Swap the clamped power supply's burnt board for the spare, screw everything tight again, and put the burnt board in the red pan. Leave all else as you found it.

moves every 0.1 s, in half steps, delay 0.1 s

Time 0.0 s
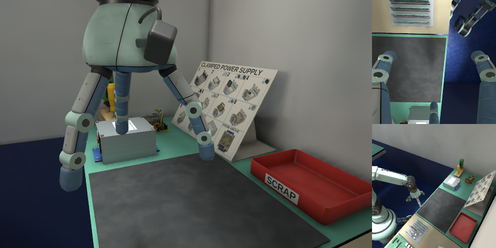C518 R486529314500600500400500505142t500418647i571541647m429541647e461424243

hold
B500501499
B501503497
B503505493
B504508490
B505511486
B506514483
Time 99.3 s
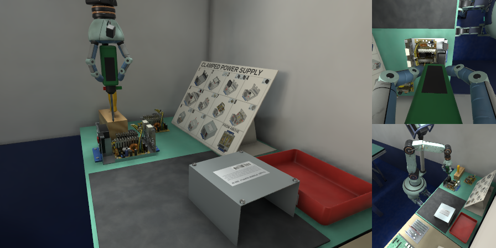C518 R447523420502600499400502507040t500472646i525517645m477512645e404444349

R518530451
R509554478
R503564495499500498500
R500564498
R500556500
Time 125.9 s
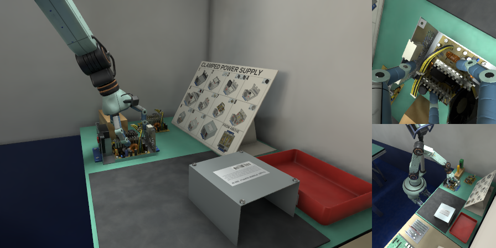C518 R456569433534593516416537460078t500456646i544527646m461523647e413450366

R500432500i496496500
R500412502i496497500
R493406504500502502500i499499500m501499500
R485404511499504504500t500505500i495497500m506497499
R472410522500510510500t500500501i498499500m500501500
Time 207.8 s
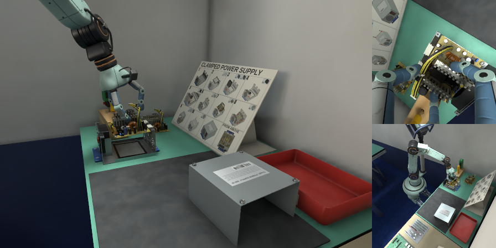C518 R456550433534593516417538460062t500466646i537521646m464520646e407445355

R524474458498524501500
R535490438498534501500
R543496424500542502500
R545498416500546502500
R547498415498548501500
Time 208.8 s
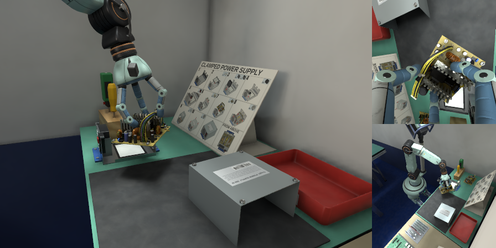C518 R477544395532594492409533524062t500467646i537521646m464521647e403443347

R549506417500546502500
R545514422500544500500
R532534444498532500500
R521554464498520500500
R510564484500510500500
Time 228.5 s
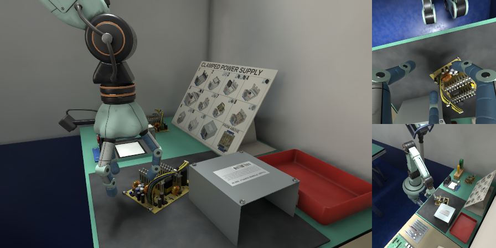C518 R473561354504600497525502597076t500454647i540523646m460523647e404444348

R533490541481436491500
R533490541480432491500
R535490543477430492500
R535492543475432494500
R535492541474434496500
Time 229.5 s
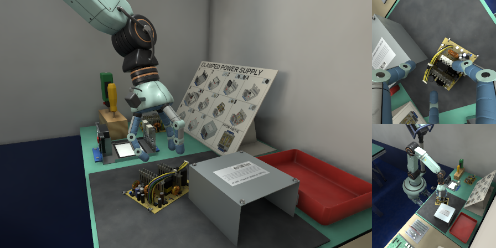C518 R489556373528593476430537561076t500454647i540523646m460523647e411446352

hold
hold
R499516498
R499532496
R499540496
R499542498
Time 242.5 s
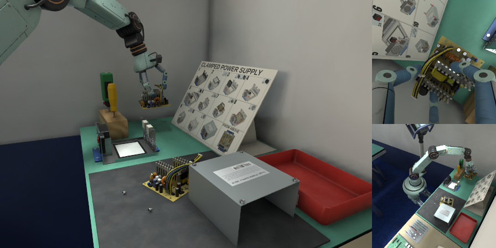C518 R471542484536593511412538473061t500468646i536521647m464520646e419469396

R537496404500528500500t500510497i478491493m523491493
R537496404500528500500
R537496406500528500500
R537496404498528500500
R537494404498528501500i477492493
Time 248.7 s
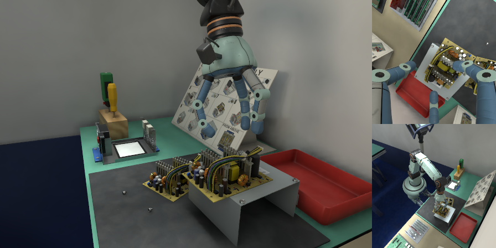C518 R523534350515595475450530582076t500455646i540524646m460523646e430454352

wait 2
Rt500498501i502500501m499501501
Rt500489503i509505503m491506503
Rt500477503i520511503m480512503
Rt500473501i526515500m474515500
Rt500477498i523513497m477513497
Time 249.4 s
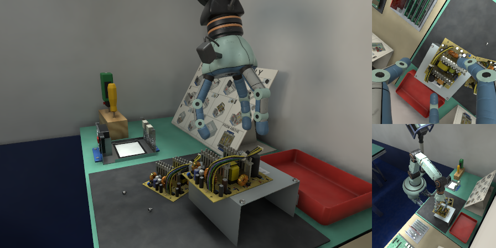C518 R523534350515595475450530582106t500439650i553530650m447531650e430454352

Rt500485498
Rt500490497
hold
Rt500498499
R499500504502508499500t500513500i489494500m511494500
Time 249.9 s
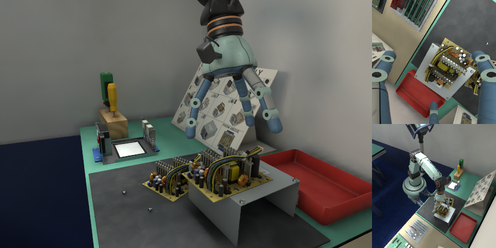C518 R523534350515595475450530582142t500417646i571541646m429541646e430454352

R500500510505524495500t500514500
R498500518508540492500t500512500i490494500m510494500
R496500526513556491500t500507500i490495500m509495500
R493498531515568489500t500506500i490494500m510494500
R495500532515572487500t500505500i490494500m510494500
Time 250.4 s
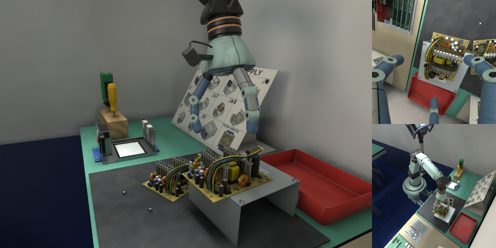C518 R522534355513596477485525596116t500433647i557533647m443533647e431455353

R495500532515570489500t500506500i490494500m509495500
R493500531514570491500t500507500i490494500m510494500
R495500532514570491500t500508500i490494500m510494500
R495500532514572491500t500508500i490494497m510494498
R495500532514572493500t500509500i490494493m510494493
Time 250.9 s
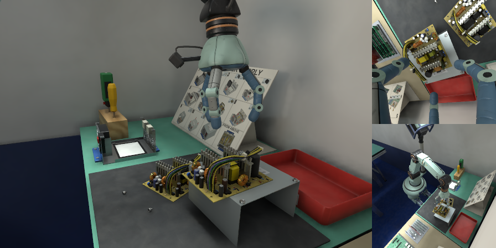C518 R520534364509598483551510585086t500443647i542524647m458524647e432455354

R495500532512572495500t500509500i490494489m510494489
R495500532512574495500t500508500i489494489m511494488
R493500531512572495500t500511493i490495492m510494491
R493500531511572496500t500512490i490495496m510495496
R495500532509572496500t500512488i492495499m509495499
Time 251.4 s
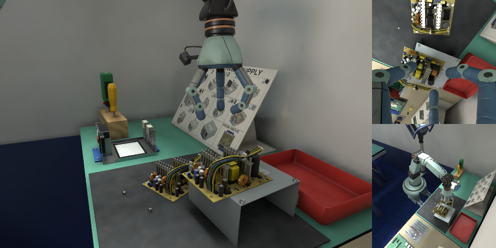C518 R518534373505599489594499533051t500458644i526515633m474515633e433457356

R495500532509574498500t500512492i489493500m511494500
R495500532508574500500t500509495i495497500m506496500
R495502532508574500500t500507498i495497500m505497500
R495500532508572500500t500505499i497498499m503498499
R493500531506572501500t500505500
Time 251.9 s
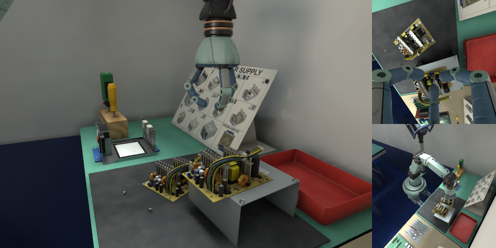C518 R517534381501600494595497470026t500473633i516509633m484509633e435458358

R493500531506574501500t500508500m502499500
R495516528505566503500t500506500
R496542524505554505500t500505500i499500500
R499568514503534505500t500500499m501500500
R499588506501516504500t500503498i495498497m504498497
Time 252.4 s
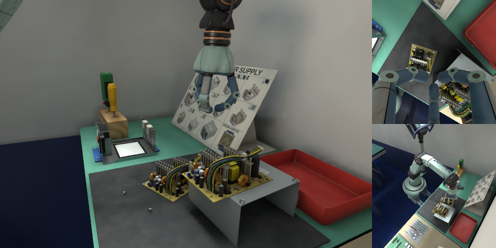C518 R515540390496600500557503418016t500482633i513508632m487508633e437460360

R500600500501502504500t500503500i499500500m500500499
R500600498501498504500t500503499i497498498m503498498
R500592500501500502500t500505498i495496497m506496497
R498582500501500502500t500500501i502501501m498501501
R496566499
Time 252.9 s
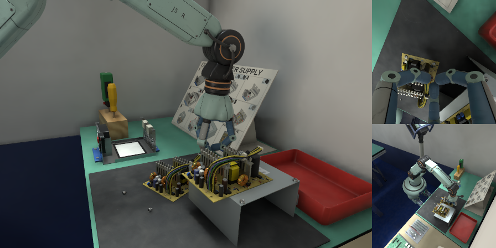C518 R515566390492600501554505416006t500486631i509505630m492505630e445467362

R496554501t500498502
R496534501
R498516500
hold
hold
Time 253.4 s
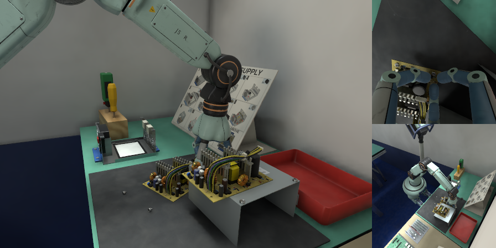C518 R514576390491600501554506416014t500485633i513508632m487508632e449471364

hold
R500512500
R498524500
R498524500
R498516500
R500510500
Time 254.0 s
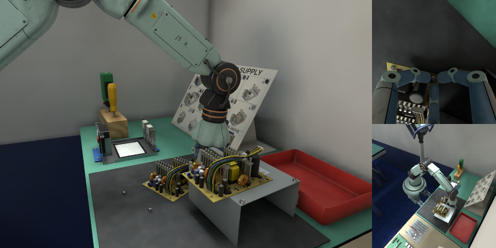C518 R514581390491600501554506416014t500485633i513508632m487508632e450472364

hold
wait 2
Rt500505500i496498501m504498501
hold
Rt500505500i496497500m504498500
Rt500505500i495497500m505497500
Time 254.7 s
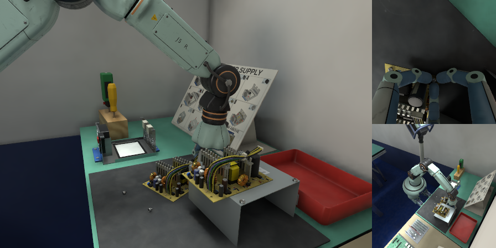C518 R514581390491600501554506416009t500488633i511506633m489506633e450473364

Rt500505500i495497500m505497500
Rt500500499i499499499m501499499
Rt500503496i495497495m504497495
Rt500503496m505497494
R500498500m504497496
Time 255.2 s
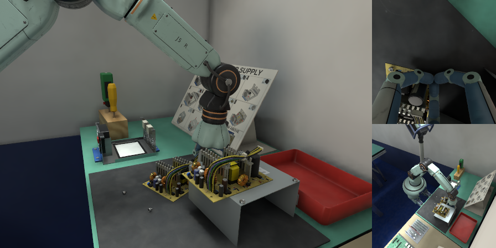C518 R514581390491600501554506416003t500490633i508504633m491505633e450473364

R500490500m505497497
R500480500t500504498i494497496m506497497
R500472500t500505497i494497495m506496496
R500452500i493496495m507496495
R500426500t500506496i492496494m508496494
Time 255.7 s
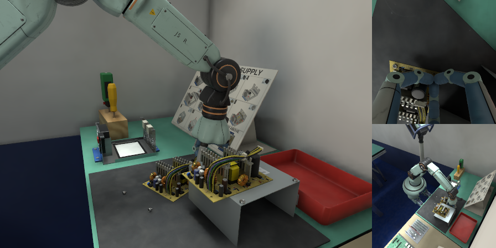C518 R514577390491600501554506416003t500491632i508504633m491505633e449471364

R500406500
R500398500i491495493m509495493
R503398497
R508400492500502500500
R521418472500508500500
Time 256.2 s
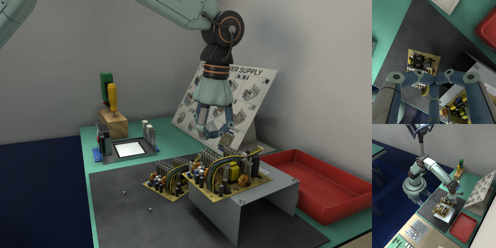C518 R514552390492600502554506416003t500491632i508504633m491505633e441464361

R542448444500514502500
R557474423500518502500
R563492416500522500500
R563500416500522500500
R564502414500522500500
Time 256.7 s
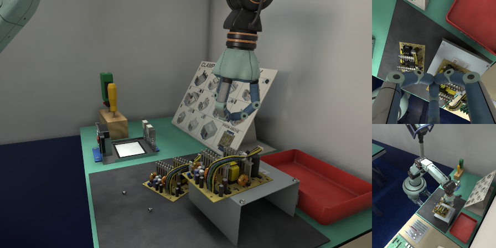C518 R526539374492600503542506409003t500491632i508504633m491505633e446466355

R558508419498520500500
R553514426498518500500
R538532452500512500500
R518558477500506500500
R503566495
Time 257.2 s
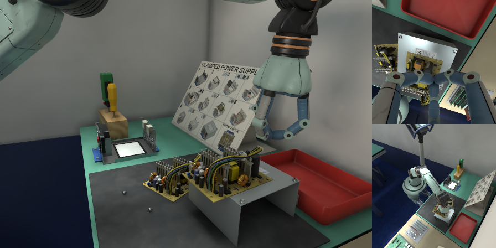C518 R540543355492600505526507404003t500491632i508504633m491505633e459478347

R498556501
R498536501
R498516501
hold
hold
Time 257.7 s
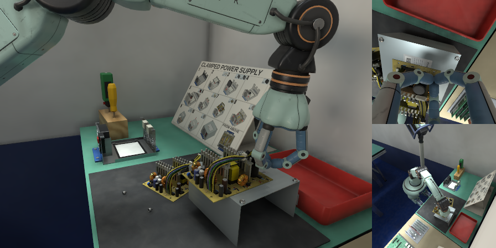C518 R540555354492600504525506403003t500491632i508504633m491505633e460480347

hold
R500514500
R500528500
R500526500
R500516500
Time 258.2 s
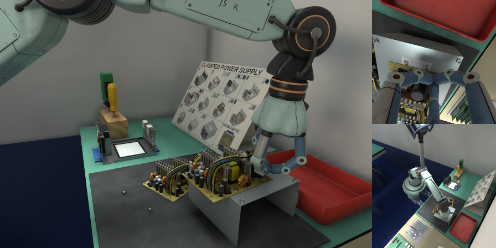C518 R540559354492600504525506403003t500491632i508504633m491505633e460480348

R498510500
R498508501
hold
R500508500500500500500
hold
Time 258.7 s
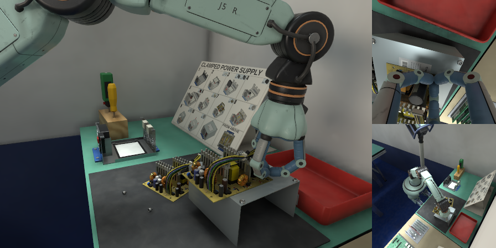C518 R540560354492600504525506403003t500491632i508504632m491505632e460480348

hold
R500504502
R500502502
R500502502i492495494
R498502501
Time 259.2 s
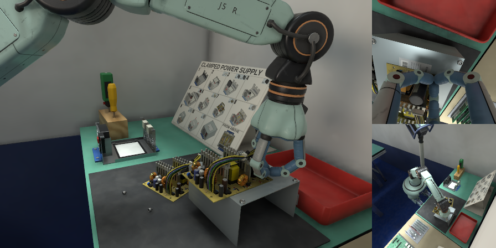C518 R540560354492600504525506403003t500491633i508504632m491505632e460480348

R498502500
R499502498
R501502496
hold
R504498499
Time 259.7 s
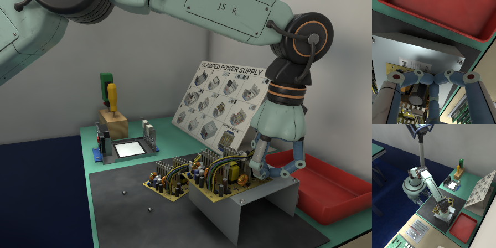C518 R540560354492600504525506403003t500491633i508504632m492505632e460480348

R504500501
hold
R501502502
R499502504
hold
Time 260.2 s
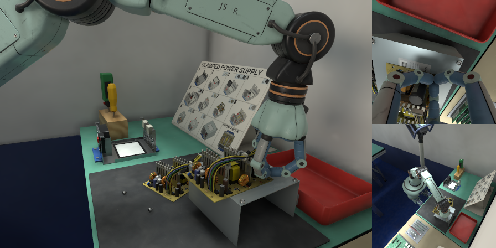C518 R541560354492600504525506403003t500491633i508504632m492505632e460480348

hold
R500502500
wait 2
Rt500505496i494497496m506496495
Rt500502499i498499499m502498499
Rt500499500i501501500m499501500
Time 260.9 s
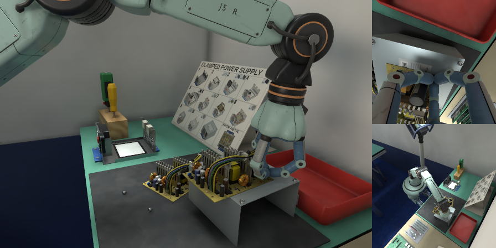C518 R540560355492600504525506403003t500491633i508504632m492505632e460480348

Rt500496500i503502500m497502500
Ri504502500m496502500
Rm497502500
Ri502501500
Rt500499500
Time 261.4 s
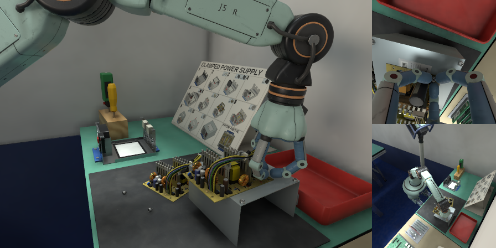C518 R540560355492600504525506403011t500487633i512506632m488507632e460480348

R500498500
R500492500
R500482500
R502472499
R502468499
R502478499
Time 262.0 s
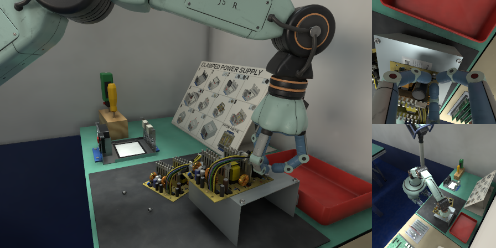C518 R541557354492600504525506403012t500486633i512507632m488507632e460480348

hold
hold
hold
R500480500t500496500i503502500m497502500
R502458500
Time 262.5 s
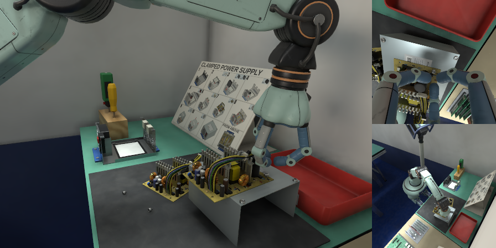C518 R541553354492600504525506403012t500486633i512507632m488507632e460479347

R511440498499500498500t500497500m497501500
R526436496497498495500
R547470493496496493500
R562512490494496490500
R547552493496496493500
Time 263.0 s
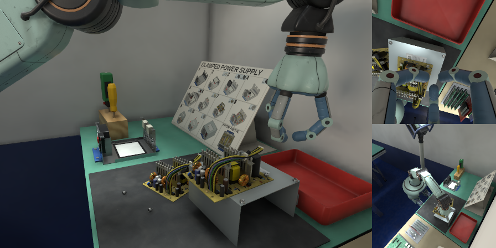C518 R549542353497600502527502404019t500482633i515508632m485509632e463484347

R524574495497498495500
R507564497
R502548500
R500526500
hold
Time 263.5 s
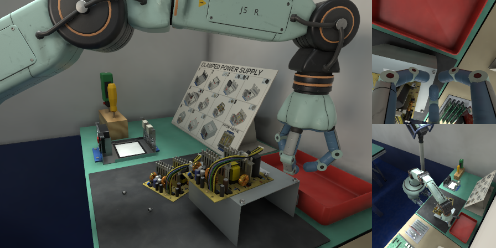C518 R554557352500600500528500404019t500482633i515508632m485509632e467491347

hold
hold
R501516502
R501530502
R500528500
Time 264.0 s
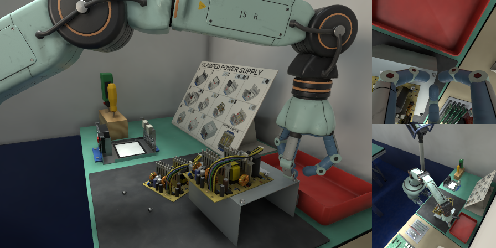C518 R554559352500600500528500404019t500482633i515508632m485509632e467491347

R500516500
R500508500
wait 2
Rt500505500i496498500m504498500
hold
Ri496498500
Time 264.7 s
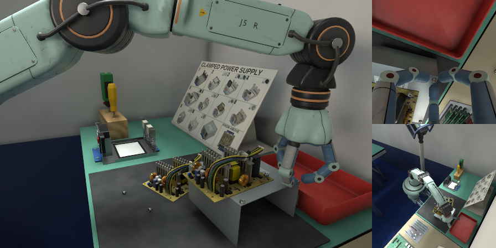C518 R554562352500600500528500404017t500483632i515508632m485508632e467491347

Rt500504501i496498500m504498501
Ri500500499
Rt500504501m504498501
Rt500504500i500500499m499501500
Rt500501499i495497498m503498498
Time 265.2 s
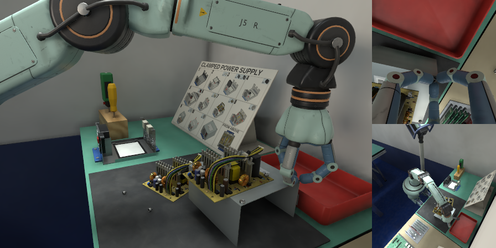C518 R554562352500600500528500404007t500490633i512507633m490506633e467491347

Rt500502497i494497497m504497496
Rt500501498
R500498498m505497497
R500492500t500502499i497499499
R500482500
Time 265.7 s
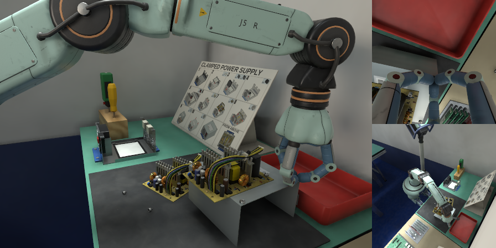C518 R554562352500600500528500404004t500491632i509505631m491505631e467491347

R500470500t500503498i496498498
R500452500t500504498i495497497m505497497
R500428500
R491418496502512500500m505496497
R474426488504532499500t500504497i494497496m506496496
